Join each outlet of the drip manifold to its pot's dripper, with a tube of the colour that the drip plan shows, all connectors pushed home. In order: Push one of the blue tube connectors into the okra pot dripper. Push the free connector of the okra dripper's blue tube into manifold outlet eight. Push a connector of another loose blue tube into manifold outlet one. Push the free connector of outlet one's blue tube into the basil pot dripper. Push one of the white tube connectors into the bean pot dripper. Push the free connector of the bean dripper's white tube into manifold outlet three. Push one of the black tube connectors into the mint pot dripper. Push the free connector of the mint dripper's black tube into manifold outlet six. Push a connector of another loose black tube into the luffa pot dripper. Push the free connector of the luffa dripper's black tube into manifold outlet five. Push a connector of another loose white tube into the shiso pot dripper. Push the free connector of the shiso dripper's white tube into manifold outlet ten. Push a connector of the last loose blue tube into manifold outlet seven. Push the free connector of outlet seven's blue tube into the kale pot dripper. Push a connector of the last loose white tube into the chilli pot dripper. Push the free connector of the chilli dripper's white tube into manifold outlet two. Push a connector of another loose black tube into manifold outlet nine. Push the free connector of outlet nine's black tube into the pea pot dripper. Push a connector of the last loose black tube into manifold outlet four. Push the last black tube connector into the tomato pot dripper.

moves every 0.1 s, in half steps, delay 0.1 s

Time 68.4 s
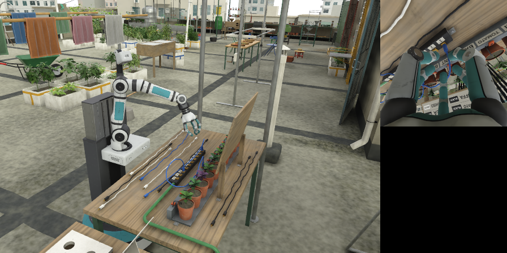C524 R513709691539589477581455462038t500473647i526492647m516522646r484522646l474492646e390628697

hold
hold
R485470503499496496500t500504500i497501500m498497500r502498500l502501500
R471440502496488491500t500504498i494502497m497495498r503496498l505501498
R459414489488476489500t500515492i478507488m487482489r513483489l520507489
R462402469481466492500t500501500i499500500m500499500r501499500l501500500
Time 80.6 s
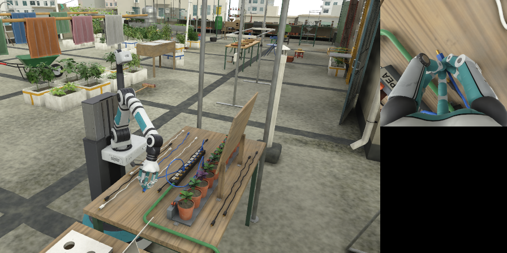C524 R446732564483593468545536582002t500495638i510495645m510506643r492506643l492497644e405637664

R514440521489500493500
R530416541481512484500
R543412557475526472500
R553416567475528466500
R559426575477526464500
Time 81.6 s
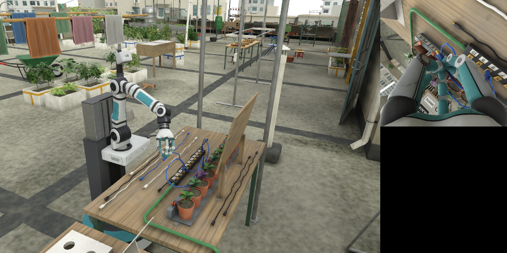C524 R473698596512580441584524549002t500495638i510495645m510506643r492506643l492497644e388628693

R571468587501514457500
R573474588503514458500
R575478588508512457500
R575482588512512457500
R575486588513512458500
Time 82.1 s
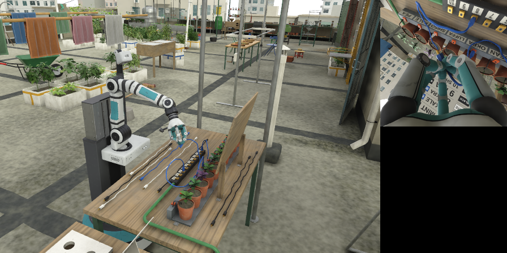C524 R494691620534572440592487537002t500495638i510495645m510506643r492506643l492497644e381628698

R575488588517510459500
R575490588521510462500
R575494588523510462500
R577498589525510462500
R577500589528510465500
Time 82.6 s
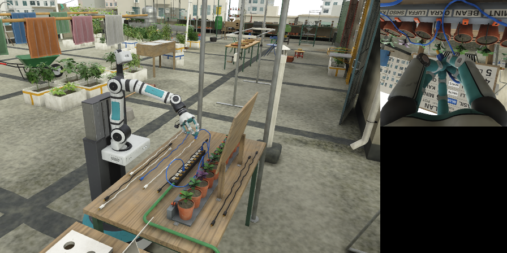C524 R515688645553566447584450522002t500495638i510495645m510506643r492506643l492497644e383628697

R579504587530510466500m473470457
R577508585532510468500
R577512585533512471500
R578518583535512471500
R576528581534512475500
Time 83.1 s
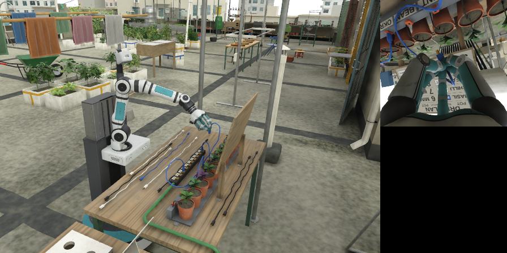C524 R537691670567562459566425494002t500495638i510495645m510505643r492506643l491497644e394629696

R573546569531510482500
R564564553525508491500
R541572528513504497500
R517570506
R503560497
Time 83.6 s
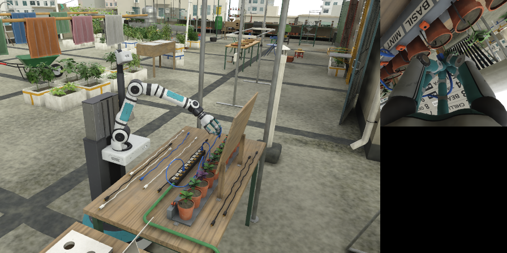C524 R554707684570563466557422474002t500495638i510495645m510505643r492506643l491497644e413633699

R499550494
R499528496500500498500
hold
R498496500
hold
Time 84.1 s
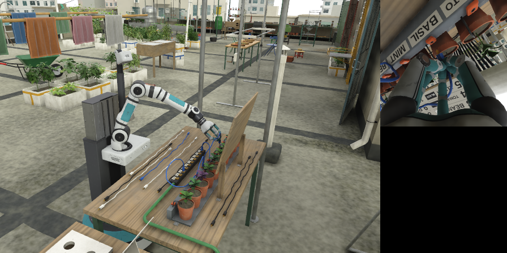C524 R554716684571562466556422473002t500495638i510495645m510505643r492506643l491497644e417635699

hold
hold
hold
R497498497
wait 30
R494508499
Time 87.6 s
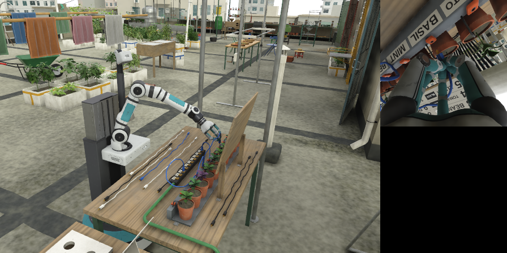C524 R554716683571562466556422473002t500495638i510495645m510505643r492506643l491497644e417635699

R494520501502498500500
R496520501
R496516499
R496514499
R498514500
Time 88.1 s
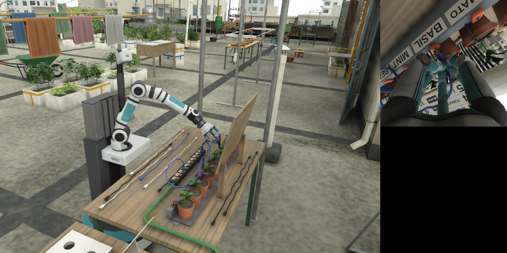C524 R554720684571563468557422473002t500495638i510495645m510505643r492506643l491497644e418635699

R500516498
R501516496l543515449
R501514496i457515450m472471457
Rt500519483r527468455l544513449
hold
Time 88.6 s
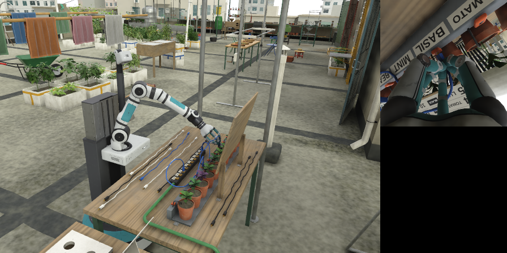C524 R554723684571562468556422473001t500496638i510496645m510505643r492506643l491498644e420636699

hold
R503516497
R505524497t500488509i503500502m500509504r499507504l497499502
R505530495t500489509
R507536495t500491508
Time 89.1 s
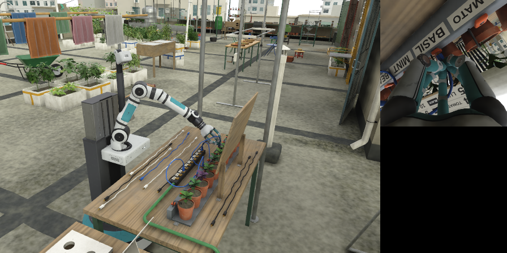C524 R554723683572562467556421473004t500494640i511495646m510508644r492508644l490498645e420636699

R510538494t500495503i492504496m494497498r505495498l508502496
R512542490501500504500t500501499m494495498r506493497l510503495
Ri491503496
Rl508502496
hold
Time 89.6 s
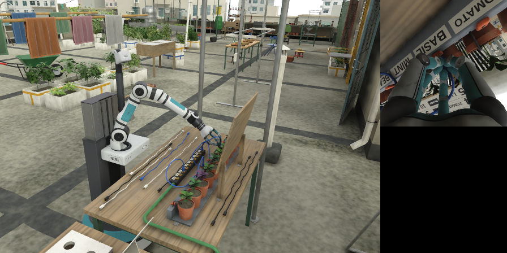C524 R554725684572561467555420474013t500488645i510497646m510512645r491512645l490497646e422637699

hold
R505502497500500500500
hold
hold
hold
Rr506495497
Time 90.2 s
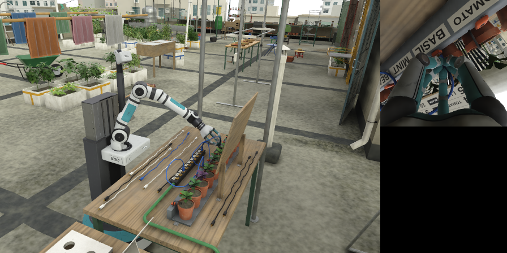C524 R554724684573560467554420474011t500487645i509496646m510509645r491510645l491496646e421636699

hold
R506516493503500505500
R508524492504500509500
R510532492
R512540490m494496497
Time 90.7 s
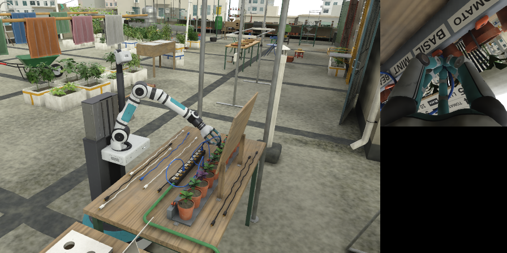C524 R554724684572562467556421473011t500487645i509496646m510509645r491510646l491496646e421636699

R512546490
R515554489
R517554489
R517554489502500509500
hold
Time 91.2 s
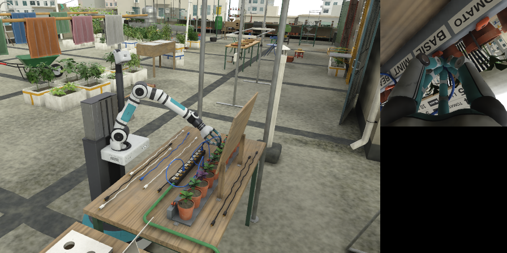C524 R554725684572561467555420474013t500488644i509498646m510512645r491512645l491498646e422637699

hold
R517556487
R517560487
R519564488
R519566488
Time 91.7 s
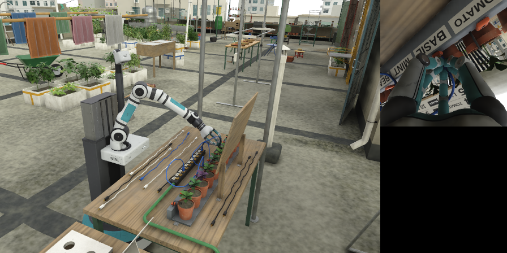C524 R554725684573561467555420474013t500488644i509498645m511512645r491513645l491499645e423637699

hold
hold
R508542492
R498524498
R498520498t500498500i497499498m495495498r504494498l503499498
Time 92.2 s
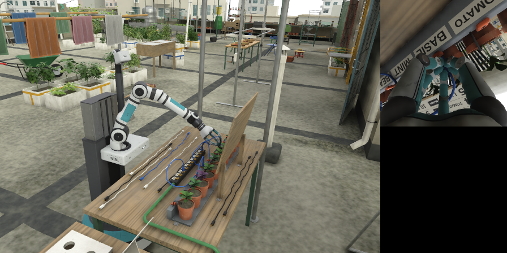C524 R554725684572561467555421474014t500488644i509499645m511513645r491513645l491499645e422637699

Rt500495502i504497500m498500500r501499500l496497500
Rt500493502i508496501m501503501r498502501l491496501
Ri509497501m501503501r498503501l491496501
Rm501503501
R503518495r498501501
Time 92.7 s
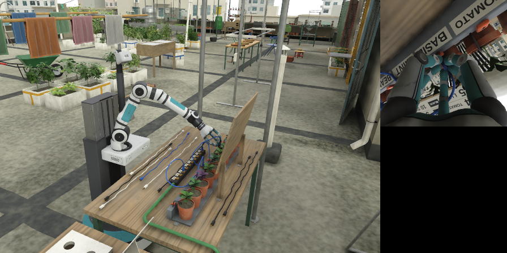C524 R554725684571562468557422473021t500482646i515495646m511515646r490516646l485495646e421636699

R503510495
R503502495
R503494495m501500501
R501488494t500501500i499500500m502502501l501500500
Rt500505500i496501500m501501500l504501500
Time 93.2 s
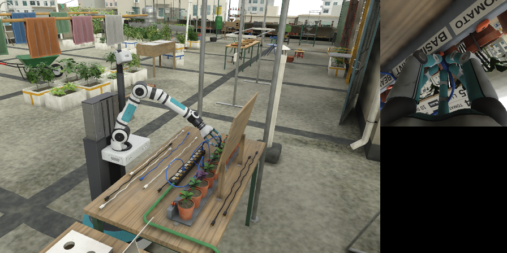C524 R554725684570563468558423473024t500481646i519494646m512516646r488516647l481494646e420636699

hold
Rt500505500i496501500l504502500
R498496500t500501500i495501500l504502500
Rt500499500i495501500l504502500
R498498500i495502500l505501500
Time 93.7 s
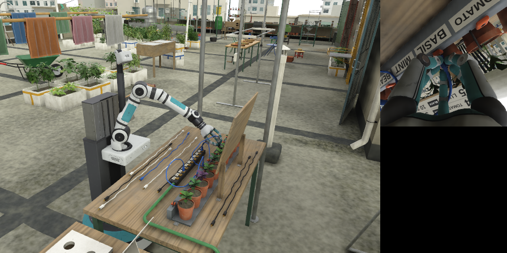C524 R554724683570564468558423473021t500485647i514495647m513517646r488516647l486495647e420636699

Ri495502500l503501500
Ri495502500l500500499
Rt500506497i491503495m495494497r506492496l509503495
hold
Rt500507497i491503493m495493496r507491495l510503495
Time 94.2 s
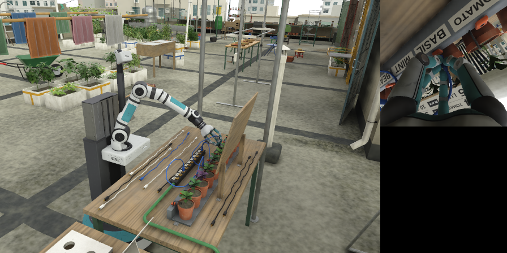C524 R554724684570564468558423473021t500485646i510497648m512516646r488516647l488497647e420636699

Ri490503493m496495497r507492495l511503494
Rt500505497i488503492m495494496r507491494l511503493
Rt500506497i487503492m495494496r508490494l513504493
R498506498t500507496i486504491m494493495r508489493l514504492
R500514498t500507496i485504490m493492494r509488492l515504491
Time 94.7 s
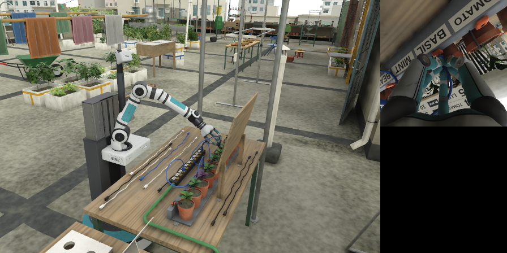C524 R554724684570564468558423473013t500489645i510498647m510512644r490514646l490497646e420636699

R503520497t500507496i483504489m492491494r510488491l516504490
R503526497t500508496i482504489m492490493r510487491l517503490
R505532497t500503498i488502493m495494496r507491494l512501494
R505536495t500500501i492500496m498497498r504494496l507499496
R508538493t500499501l507499497
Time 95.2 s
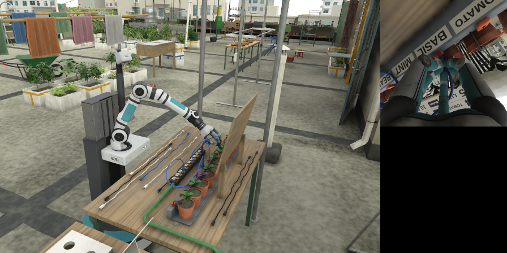C524 R554725684571563468557422473013t500492643i510500646m510514645r490515646l490500645e421636699

R508540493
hold
hold
hold
R510542492
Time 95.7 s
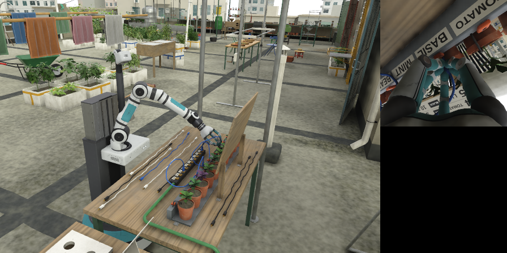C524 R554726684571562468556422473017t500492643i510502645m511517645r490518646l490502645e422637699

R510548492
R512552490
R512554490
R515550489
Rt500496503i491497496m493492496r507489495l510496496
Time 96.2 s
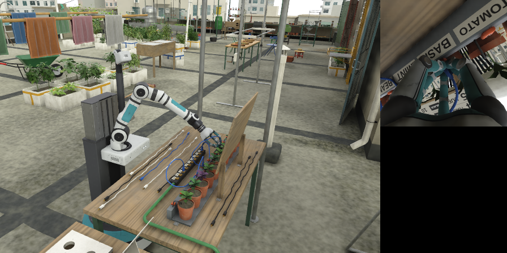C524 R554729684571562467557422474015t500496641i510503645m513517646r488518647l489503645e424638699

Ri489497495r507488494l511497495
Rt500497502i488498495m492491495r508487494l512497495
Rt500498501i487498494m491490494r509487492l513497494
R515538489t500499501i486498493m491489493r510486491l515498493
R517546487t500500501i485499493m490488493r510485491l516498493
R517552487t500500501i484499492m489487492r511484490l517498492
R520554486t500500501i483499491m489486491r511483489l518498491
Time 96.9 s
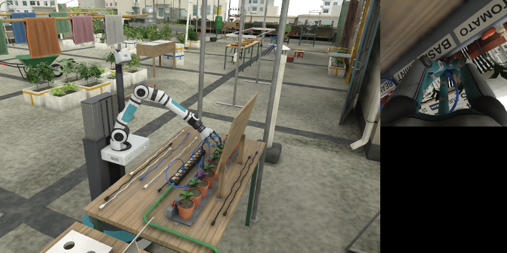C524 R554729684571562467556422474013t500498639i510504644m513516646r489517647l489504644e424638699

Rt500500501i482498491m488485490r512482489l519497491
Rt500500501i481498490m487484489r513481488l520497490
Ri480498489m487483487r513480486l521497489
Rt500501500i479499488m486482487r514479485l522497488
R519548488i478499487m486481486r515478484
R514538491t500502499i477499487m485480486r515477484l524497487
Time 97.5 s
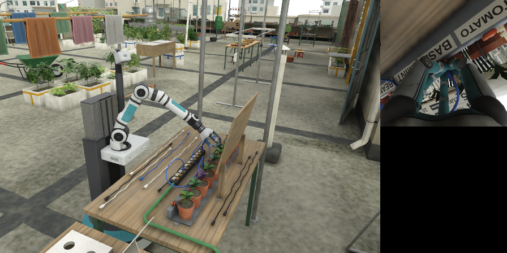C524 R554730684572561467556421474012t500499638i510505643m512516646r489517647l489505643e425638699

R510526494i483502490m488484489r512482488l519499490
R507522495t500501500i494500497m496495497r504494497l507500497
R505518495t500500499i500501500m500501500r500501500l500501500
R505516495t500499500i501500500l499500500
R505510495m500500499r499501500
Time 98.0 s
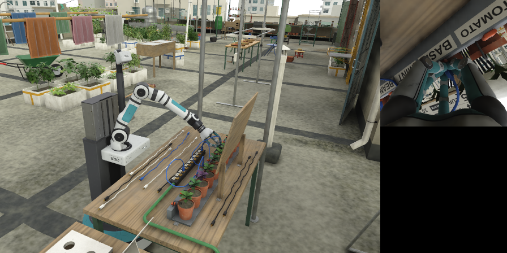C524 R554730684571563467557422473014t500499638i511506643m514518647r488518647l488506644e424638699

R498498500t500498501i501499500l499499500
R489486504t500496501i502498500m501501499r498502500l497498500
R473472510t500488503i509493501m503504499r495505499l491493501
R455458519t500482505i513492502m505507500r494508499l487490502
R441448526t500482506i511490502r495507498l490490502
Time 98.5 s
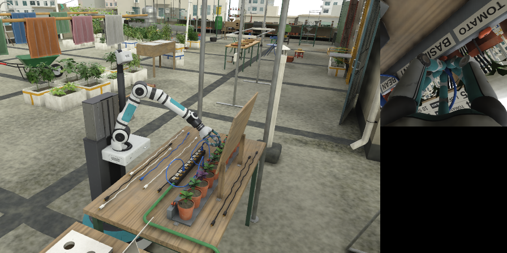C524 R550726686570564468558423473025t500491640i516502644m515520646r484522647l483502644e420636699

R437442527t500487505i507493502m502504501r498503500l494493502
R437444527t500493503i503495501m500500501r501499500l498496501
R444452522m499499500r502497501
R466472513t500498501m498498500r503496501
R489490504m498497499r502496500
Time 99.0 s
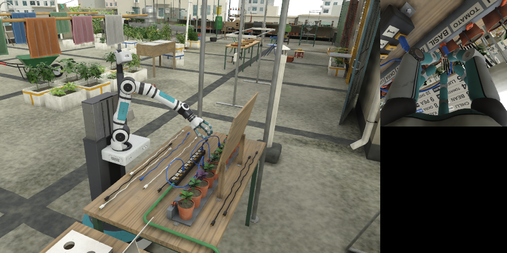C524 R535712693570564468558423473041t500475646i525493646m518524647r482525647l475493646e401630699

R498500500m498497500
hold
hold
Rl499499501
R508500493503500505500t500498500i502499501m501501500r499501500l498499501
R523504487507500514500
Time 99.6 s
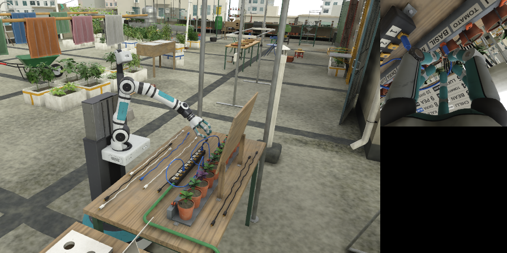C524 R535712693570564468558423473037t500474647i525492646m516521647r484521647l475492646e399629699

R535508479508500520500
R539508480510500521500r500501500
R539506480512500521500
R537506480512500521500
R537508480510500521500
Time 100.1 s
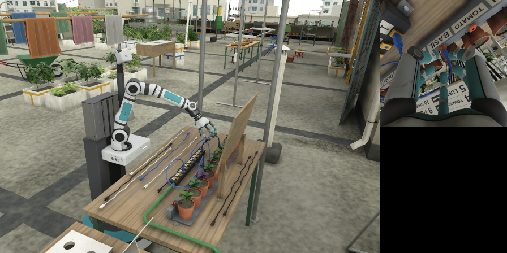C524 R545715688556579474571438466040t500472647i526492647m517523647r484523647l474492647e414634698

R537508480509500523500
R533512483509500516500
R523524489505500507500
R514528491
R511524494
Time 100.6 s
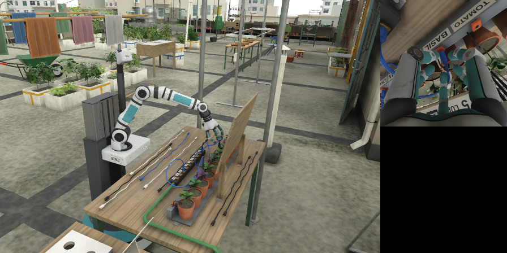C524 R553719684544587480579451463040t500472647i526492647m517523647r483523647l474492647e426639697

R508518493
R505514495
R503512495
hold
Rr496503503
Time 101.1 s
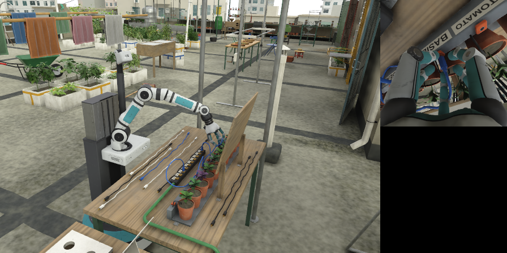C524 R555724683545587479579451463037t500472647i526492647m517523647r487520644l474492647e429641696

Rr494504503
Rr493504504
R498502498t500503500i497501500m498498500r497501503l502501500
R498496498t500507497i491503496m494492496r501496499l509503496
R498496498t500517492i477507488m486481488r510484491l523507488
Rt500528483i463512472m477469473r520471475l538512472
R496496499t500533474i459513459m475466460r525466460l541513459
